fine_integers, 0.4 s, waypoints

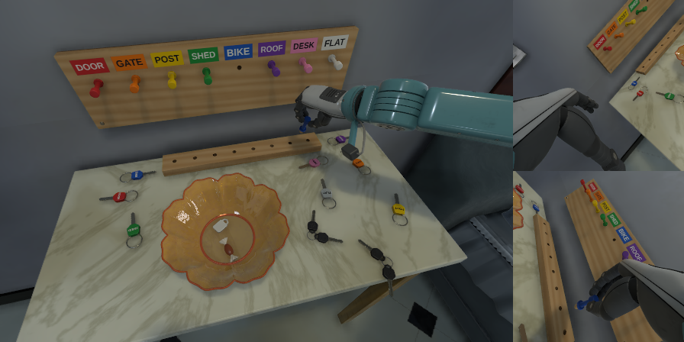R 611 -237 146, 49 -4 -87, 72 58 38, 9, tips 15 33 124, 24 56 125, 6 58 125. L 451 400 241, -1 0 -100, -99 15 1, 96, tips 15 12 123, 21 -106 124, 4 -106 125. Base. Head -13 49. Camera 176 -17 503, 64 -14 -75, -22 -98 0
61112,-23688,14594,12282,23538,2705,899,1523,3307,12435,2364,5625,12452,609,5787,12473,45070,39971,24052,20469,-23806,-110,9600,1513,1199,12309,2121,-10566,12424,410,-10620,12530,0,0,0,-2193,8543

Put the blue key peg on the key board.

59915,-19554,17096,9835,21350,3609,0,1540,4126,12224,2289,5261,12313,588,5375,12271,45093,39952,24044,20473,-23810,-112,9600,1513,1199,12309,2121,-10566,12424,410,-10619,12530,13,0,3,-2187,8543
